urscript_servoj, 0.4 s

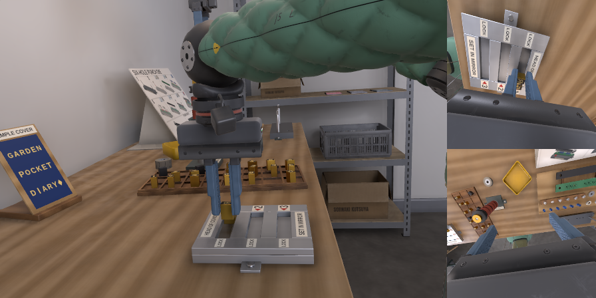R joints 129 42 -105 92 -62 100 -131, 766 -230 330, 0 0 -100, 0 -100 0, 110. L joints 116 64 -111 117 100 -86 -43, 670 351 48, 0 0 -100, 100 -6 0, 17. Torso joints 480. Camera 610 861 234, 11 -97 -20, -99 -10 -7
servoj([2.2455, 0.7327, -1.8391, 1.6083, -1.0776, 1.7460, -2.2891]) # right
rq_move(0) # right
servoj([2.0209, 1.1191, -1.9442, 2.0478, 1.7516, -1.5077, -0.7430]) # left
rq_move(216) # left
set_torso([0.480])

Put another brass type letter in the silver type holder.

servoj([2.0056, 1.1180, -1.9465, 2.0508, 1.7388, -1.4950, -0.7390]) # left
rq_move(255) # left
